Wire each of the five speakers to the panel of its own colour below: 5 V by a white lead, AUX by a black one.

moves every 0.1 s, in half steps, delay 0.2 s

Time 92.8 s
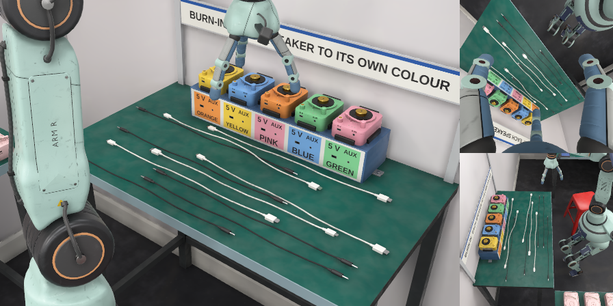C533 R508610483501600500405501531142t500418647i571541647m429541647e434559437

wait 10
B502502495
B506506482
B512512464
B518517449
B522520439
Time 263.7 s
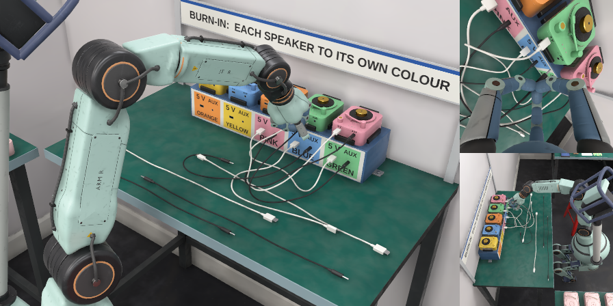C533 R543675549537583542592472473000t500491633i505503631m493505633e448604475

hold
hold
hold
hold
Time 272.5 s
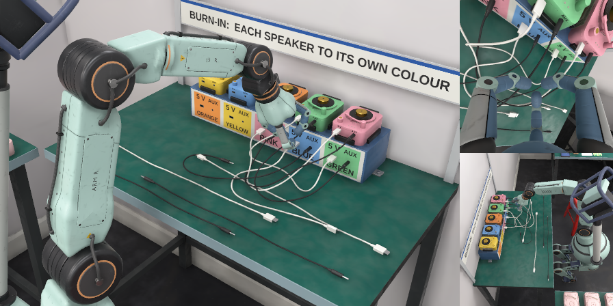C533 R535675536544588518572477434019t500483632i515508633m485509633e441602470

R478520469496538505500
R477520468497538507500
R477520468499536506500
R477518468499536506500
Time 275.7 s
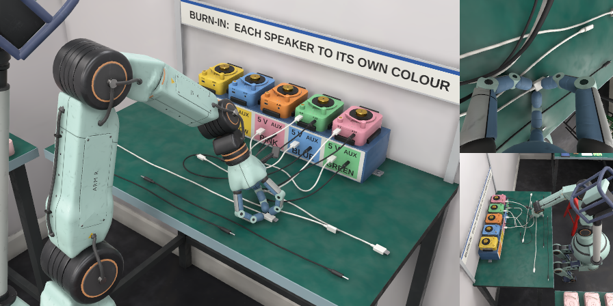C533 R521705505546586477499475403018t500484631i515509633m486509632e441601469

Rt500498502m499499501
Rt500504502i496498500m503497501
Rt500504501
R500504497t500505500i496498500m504497500
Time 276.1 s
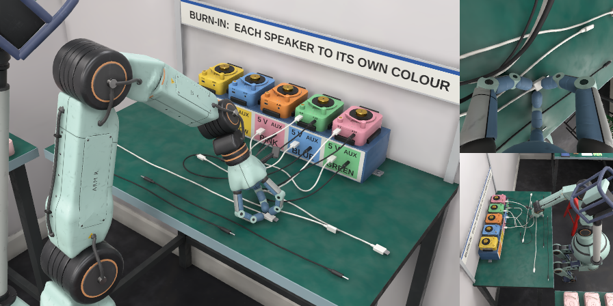C533 R521705505546586477499475403017t500484632i514508633m486509632e441601469

Rt500500499i499500499m500499499
Rt500503499i497498498m503498498
R500504497t500504498i495497497m505497497
Rt500505498i495497497m505497497
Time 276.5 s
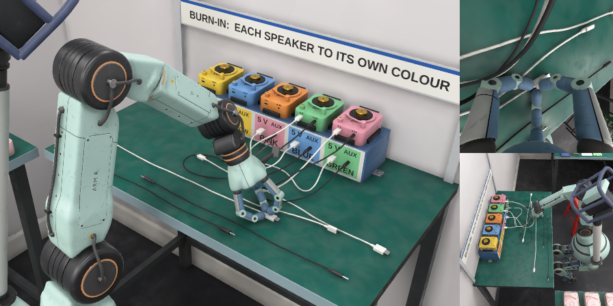C533 R521705505546586477499475403010t500487632i511507632m489507632e441601469

Ri496497497m505497497
Rt500504498i496498498m504497497
Rt500504498m505497497
hold
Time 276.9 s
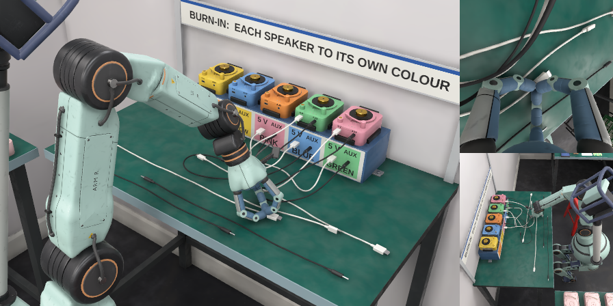C533 R521705505546586477499475403002t500490631i506503629m492505631e441601469

R499496498t500504498i497499499
R500488500
R498478501i498499499
R497468502t500503499i499499500m504497498
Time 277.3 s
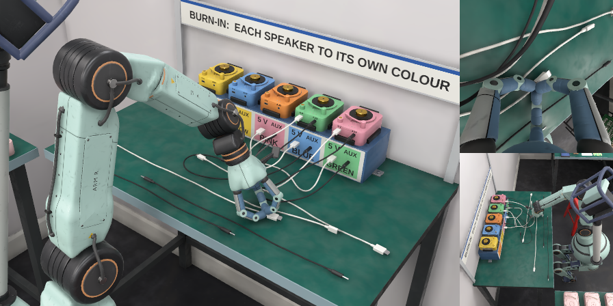C533 R521704505545586476499474403001t500490631i506503630m492505631e441601469

R495466503
R495470503
R498482504i498499499
hold
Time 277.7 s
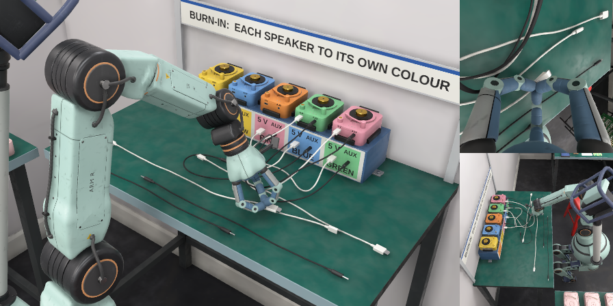C533 R520697505546586476499474403001t500490632i506503630m492505632e438601466

R500500500
hold
R499498498500498500500
R496496498499492498500
R492492496499486498500
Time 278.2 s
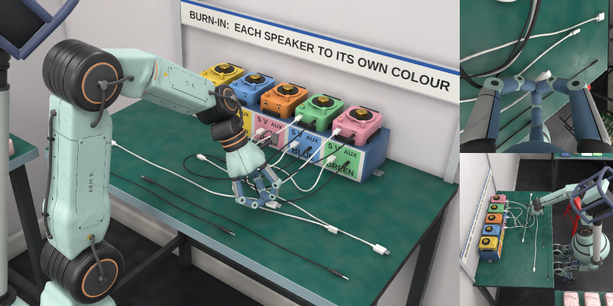C533 R520696506546586476499474403001t500490632i506503630m492505632e437600466

R487486495499476498500
R483482493499470498500
R479478491498464497500
R480478490498464497500
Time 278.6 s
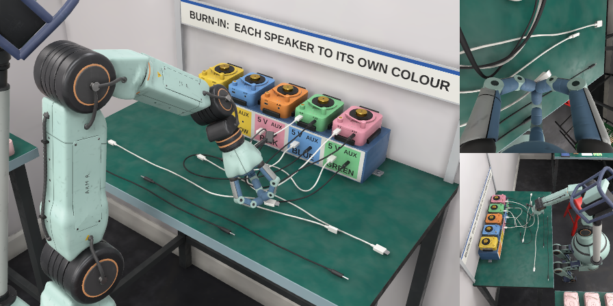C533 R518694505550585482512473404001t500490632i506503630m492505632e432599460

R480480490499464498500
R479480491499464498500
R479478491498464497500
R480478492496464498500
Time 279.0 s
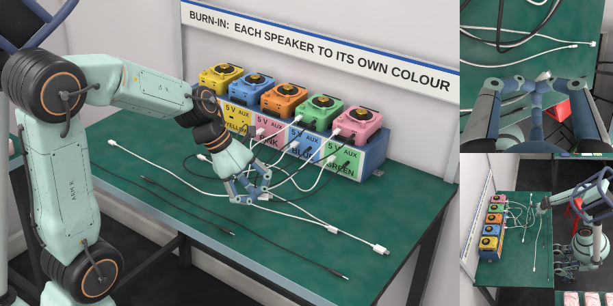C533 R513689503555584495537471412001t500490632i506503630m492505632e421599450

R480478492497464500500
R480478492499464498500t500504497i497498498m505496496
R480478492499464498500t500505497m506496496
R480478492498464497500m505496496
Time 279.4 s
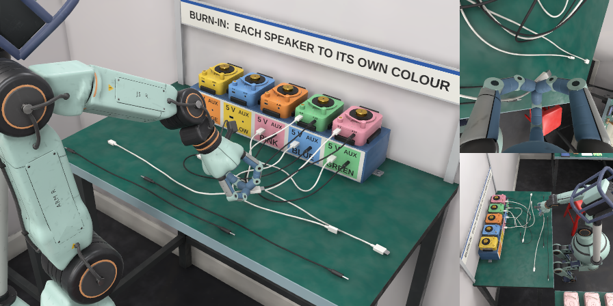C533 R509684502555583509559468425001t500490632i506503630m492505632e410601443

R483480500496464498500m506496496
R483480514496464498500t500503498i498499499m505497497
R489484547498468497500
R496490577499478498500
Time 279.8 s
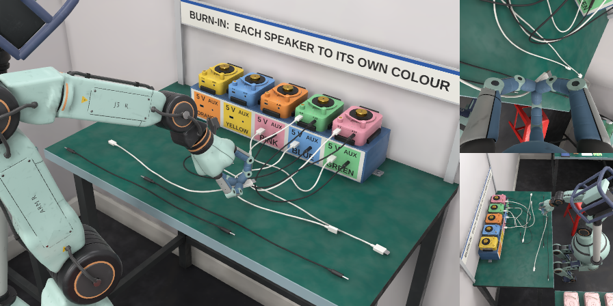C533 R504680501553582522576466445001t500491632i506503630m492505632e401603442

R503502596497490500500t500504498
R507508603499502498500i497498498m506496496
R507510606502508499500i497499499m505496497
R501512605502510499500i497498498m506496496
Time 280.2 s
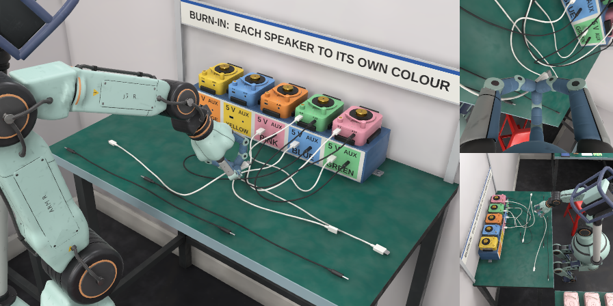C533 R504678519551582527582463455001t500491632i506503630m492505633e418600442

R489512601500510500500t500505497i496497497m507495495
R476512596500510500500m506496495
R459512594502508499500t500504497i497498498m505496496
R447512587502506499500
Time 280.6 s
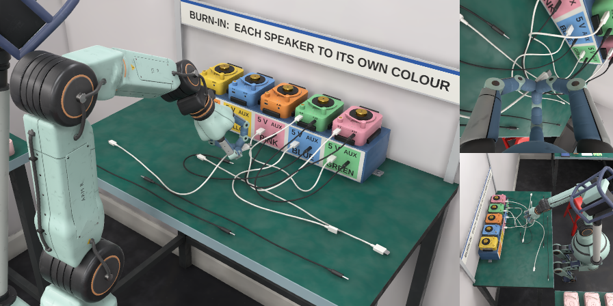C533 R503681542553582522578463449000t500491633i506503631m492505633e435599456

R436512578503506500500
R428512571501504502500
R420510567500504500500
R416510565
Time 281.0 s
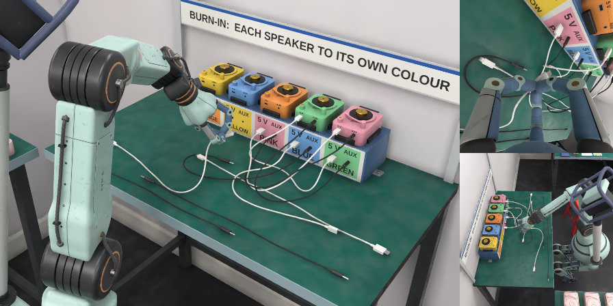C533 R491684560555581520575463445001t500491633i506503631m492505633e441602469

R418510564500502500500t500505497m506496495
R418512564501504502500i495497497m507495495
R421512564i496498497m506496495
R423510565500498500500i496498498
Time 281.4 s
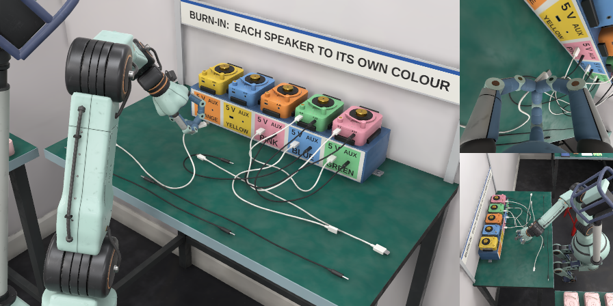C533 R472686575555581518573463443000t500491633i506503631m492505633e441605483

R435510567500486500500t500504497i497498498m505496496
R451510565502476499500m506496495
R481506548503468500500t500505497i496497497m507495495
R511502529501464502500t500506496i495497496m507495494
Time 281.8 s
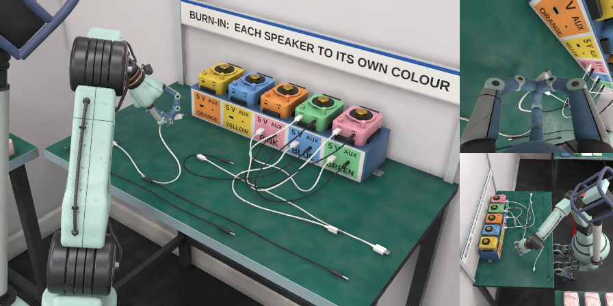C533 R457688590554581521576463447000t500491633i506503631m492505633e437610495

R530500515501462502500m508495494
R536500509503464500500t500505497i496497497m507495495
R539502506502464499500t500504497i497498498m506496496
R539504509502466499500
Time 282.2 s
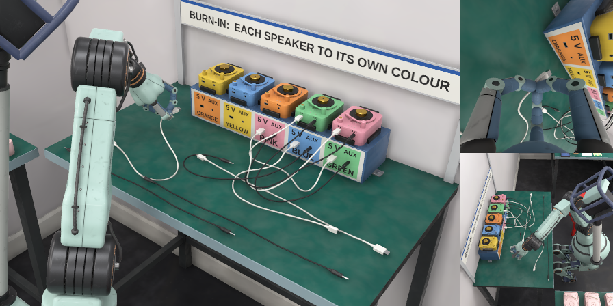C533 R459689596546581535588463469000t500491633i506503631m492505633e440608491

R538518522506474498500
R535534532508486494500
R528532532506494495500
R520516525t500505497i496497497m507495495
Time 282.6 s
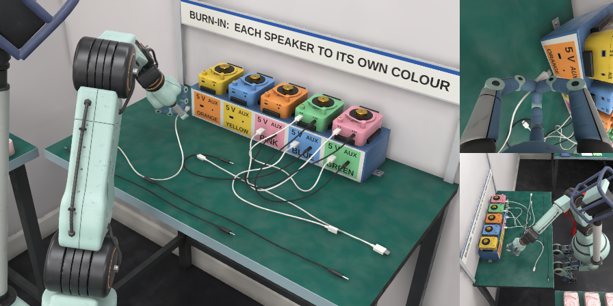C533 R468692600539579547592462487000t500491633i506503631m492505633e442609491

R513506515502500499500t500504497i497498498m506496496
hold
hold
hold
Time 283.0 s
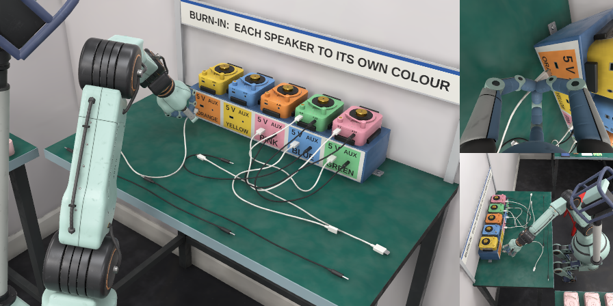C533 R471695605540578549591461488000t500491633i506503631m492505633e443610494

R498500501498504497500
R498498504494508492500
R503498508495508494500
R509498513498504497500
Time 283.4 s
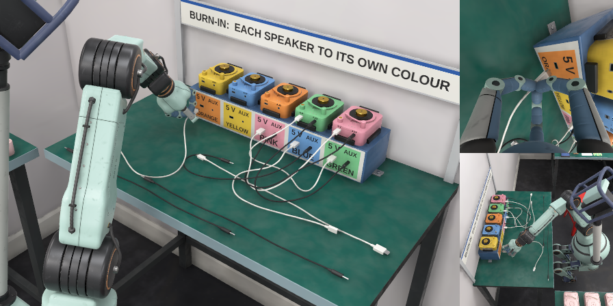C533 R471695605542577547590459487000t500491633i506503631m492505633e442611496

R509500513499502498500
R507500510
R506498508
R505500506
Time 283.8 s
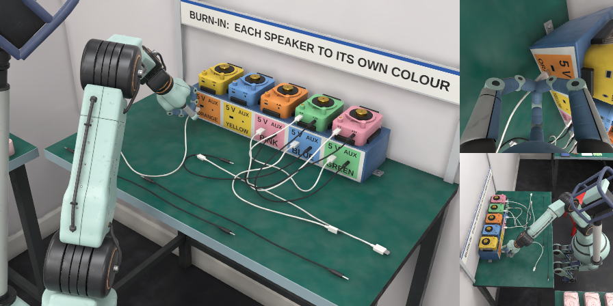C533 R473695607545577544589457485000t500491633i506503631m492505633e442613499

R503502505
R505500504
R502500503500504500500
R501500504500510500500
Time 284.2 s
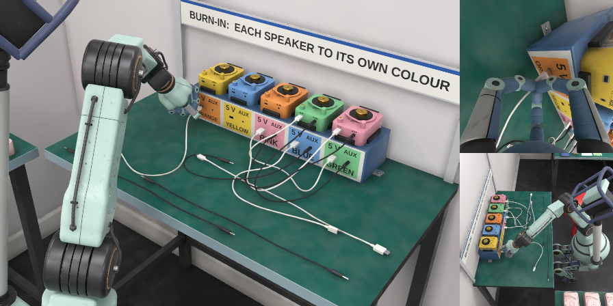C533 R474695608546577544589456485000t500491633i506503631m492505633e443613500

R499500506500512500500t500505497i496498497m506495495
R499498506500510500500i495497497m507495495
R499498506500508500500t500506496i494497496m508495494
R499500506500506500500
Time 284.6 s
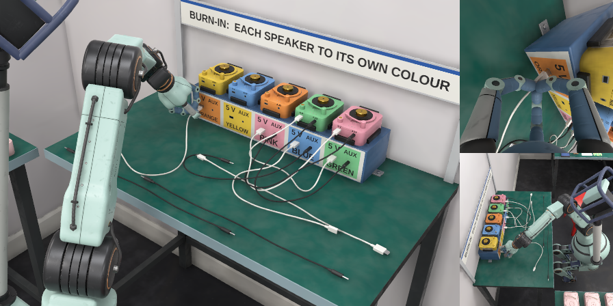C533 R474695609548577541588457479000t500491633i506503631m492505633e442615502

hold
R501500504
hold
R502500503
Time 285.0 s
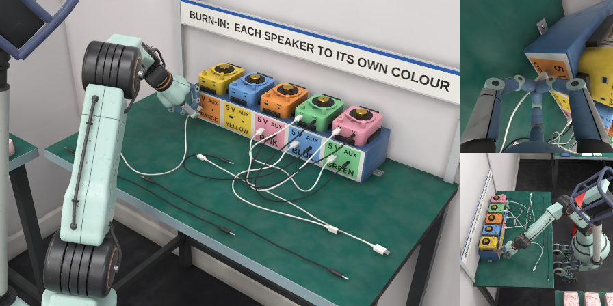C533 R473695609550577539587457476000t500491633i505503631m492505633e442615503

Rt500508495i493496495m510494492
R502500503502500499500t500512492i488493490m515491487
R503500505503500498500t500514490i485492487m517490484
R506500508503500498500m518489484
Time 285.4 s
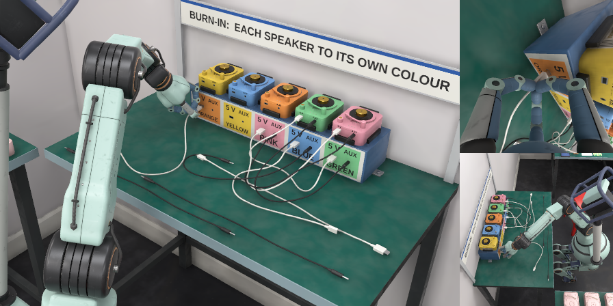C533 R473695609550577540587457476000t500491633i505503631m492505633e442615503

R510500510
R512500513
R513500515
R514502517
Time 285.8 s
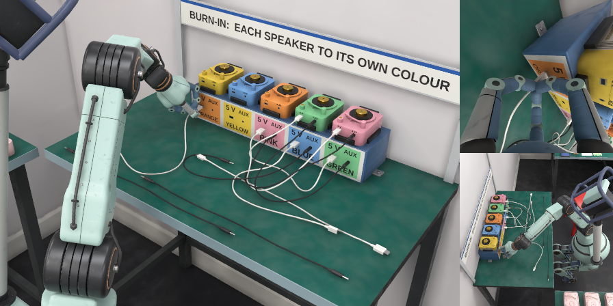C533 R474694610551576541586456475000t500491633i505503631m492505633e442616504

R514500517
hold
hold
R507502510t500513491i487493489m516491486
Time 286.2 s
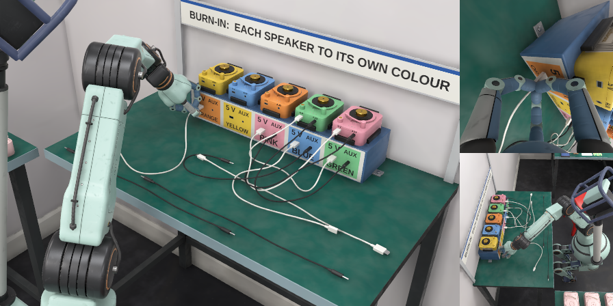C533 R474694611550576540586456475000t500491633i505503631m492504633e442616504

R501502502t500511493i490494492m514492489
R498502497t500509494i492495494m511493491
R497502495t500508495i493496495m510494492
R497500495t500506496i495497497m508495494
hold
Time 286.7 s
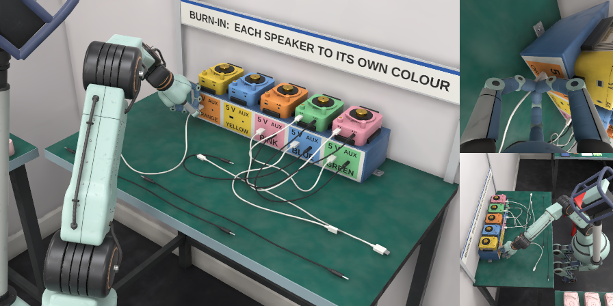C533 R474694611551576541586456475000t500491633i505503631m492505633e442615503

Rm507495494
Ri495497497m507495495
R498500497t500505497i496498497m506495495
R497500495t500503497i498499498m504497496
R494498492t500498499i503502500m499500498
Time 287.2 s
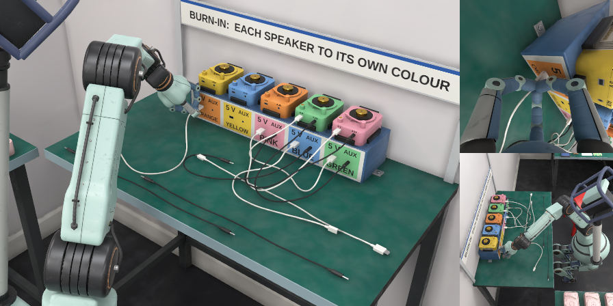C533 R474694610551576541586456475000t500491633i506503632m493505634e442615503

R492492489t500493499i508504501m494503499
R488482484498500501500t500494500i506503501m495502500
R483470476494502505500t500493500i507504501m493503500
R477462465490504510500m496502500
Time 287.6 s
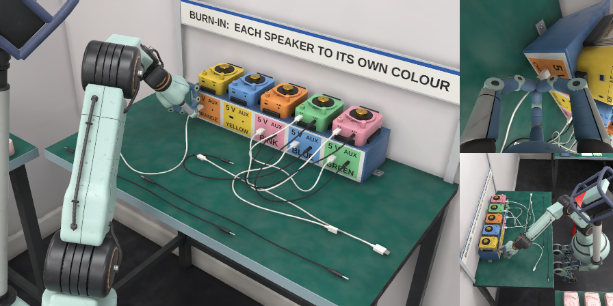C533 R473693608551576541586456475007t500488632i510505632m490506632e441614501

R486470446491514514500t500497500m497502500
R502482427493526515500
R513492419498532511500
R518500418501534509500
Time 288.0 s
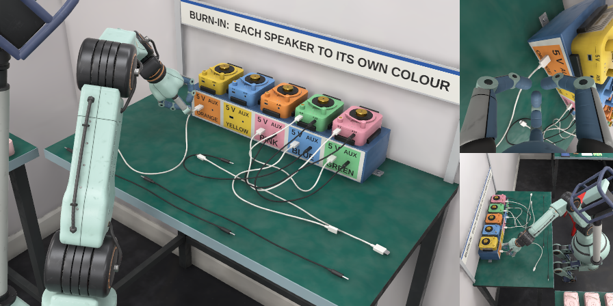C533 R469687598547582533588461471018t500483632i515508633m485508632e441609493

R522504420501536509500
R522504420501536509500
R522504420501536509500
R520504419501536509500
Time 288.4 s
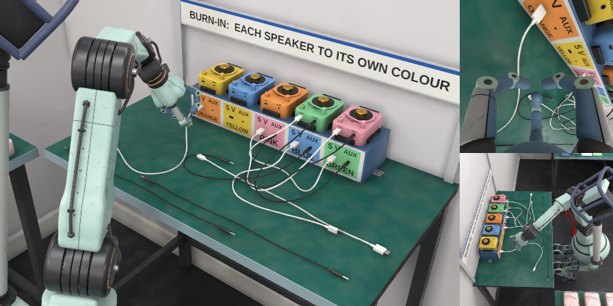C533 R473687580548585522580468449019t500482632i515508633m485509632e442605483

R520504419501534509500
R519504420502534506500
R520502419502536506500
R520502422500536507500
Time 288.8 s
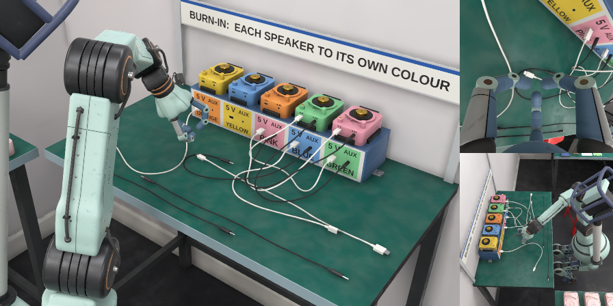C533 R478688562546588511565475429019t500482632i515508633m485509632e442602472

R520502419500536507500
R516504420501534504500
R517504417501536504500
R518502418501536504500
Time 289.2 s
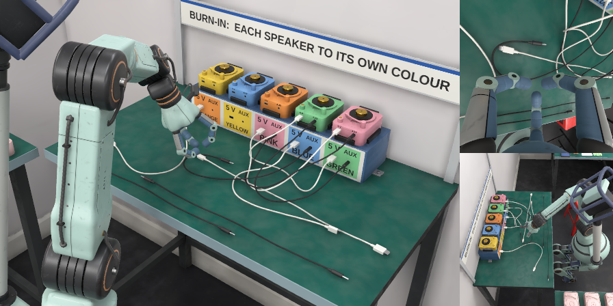C533 R482688544544590501545479413019t500482632i515508633m485509632e440600462

R518502418501536504500
R517502417501536504500
R515502418499536506500
R517502417499536506500
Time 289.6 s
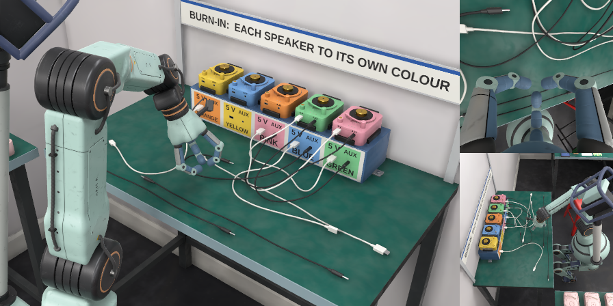C533 R485689525539592491521482404019t500482632i515508633m485509632e435599453

R517502417500534503500
R514506421500534503500
R512526435500530503500
R510546449500522503500
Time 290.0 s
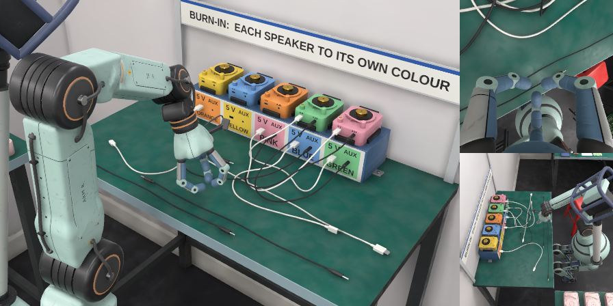C533 R489690506532593482495483402019t500482632i515508633m485509632e427599447

R506550471498512501500
R503540490
R500522500
R500506500
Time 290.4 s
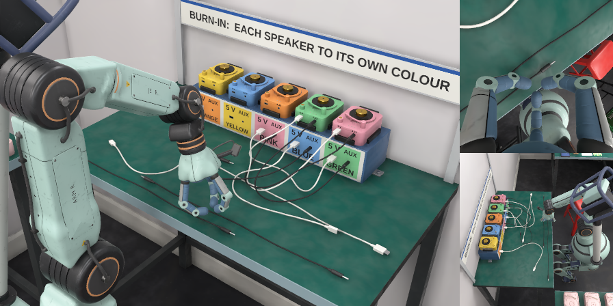C533 R490699497528593478482482403019t500482632i515508633m485509632e427599450

hold
hold
R511504492500498500500
R523510484500496500500
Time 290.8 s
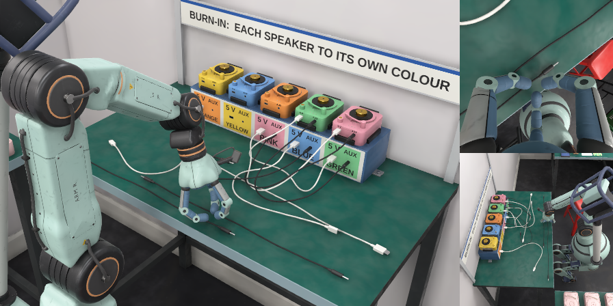C533 R490700497528593478482482403019t500482632i515508633m485509632e427599450

R526518481500494500500
R521522485
R510520490502498499500
R503516498
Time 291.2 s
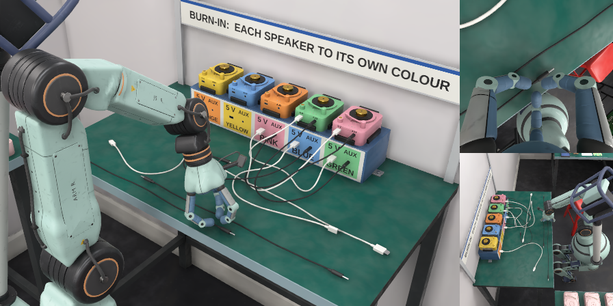C533 R495703494528593478485482403019t500482632i515508633m485509632e426599454

R500510500
hold
R500506500498500501500t500500501
Rm499500501
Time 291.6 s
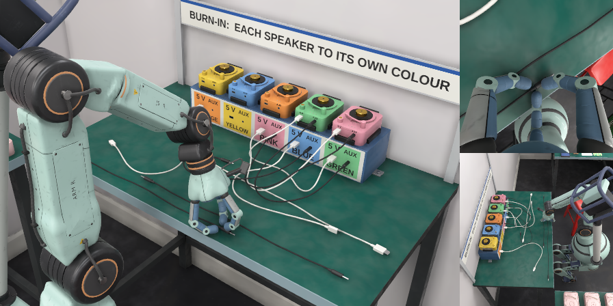C533 R496705493529593480486483402019t500483632i515509632m485509632e426599454

hold
Rt500499501i500499501
hold
Rt500504501i497497501m503497501
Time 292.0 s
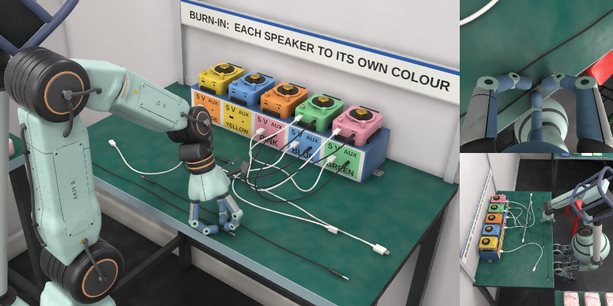C533 R496705493529593479486483402018t500483632i515509632m485509632e427599454

R500504497
Rt500505500i496497500m504497500
Rt500505500i496498501m504498500
hold
Rt500501499i500500501m502499499
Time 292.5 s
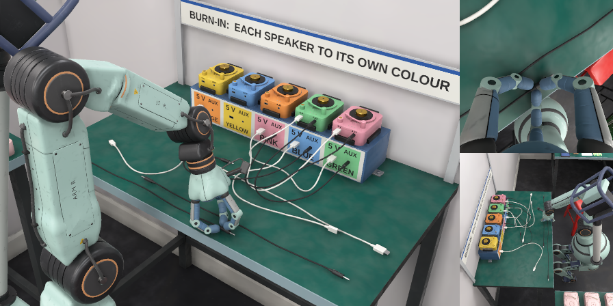C533 R496705493529593479486483403011t500487633i512507631m489506633e426599454

Rt500503498i497498500m505497497
Rt500503497i497498499m506497496
Rt500504498i496498499m506496496
Ri497498499m507496495
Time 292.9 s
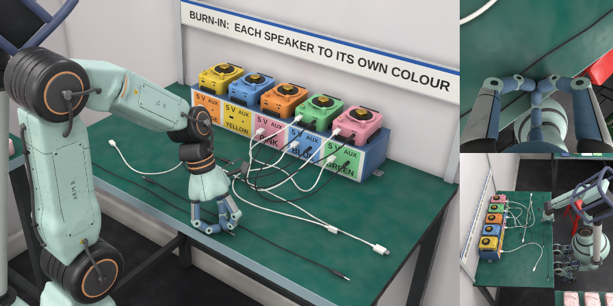C533 R496705493529593479486482403005t500490632i509505630m491505633e427599454

Rt500504497i497499499
R500504500t500505497i497499500m507495495
hold
hold
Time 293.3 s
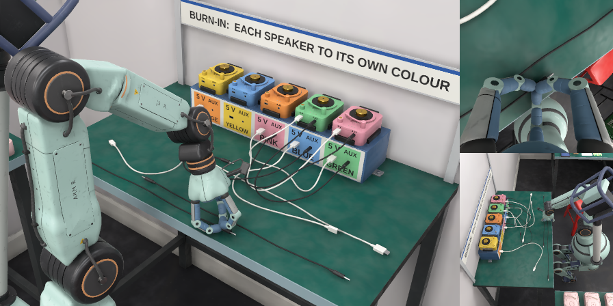C533 R496706493529593479486483403002t500490632i506503628m492505632e427599454

R499504498
Ri498499501
R499500498t500504498i499499501m505496496
R500496500t500503498i499500501
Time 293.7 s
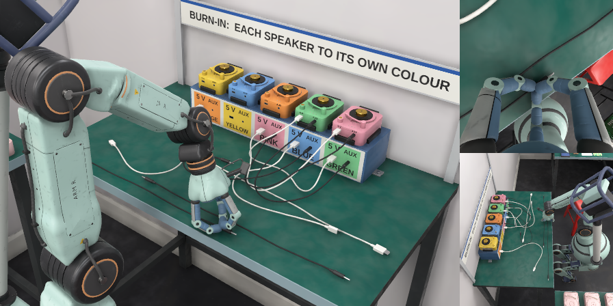C533 R496706493529593479486483403001t500491632i506503628m492505632e427599454

R500484500t500505497i498499500m507496495
R498472501t500504498i499500501m505496497
R495466503
R495466503m505496496
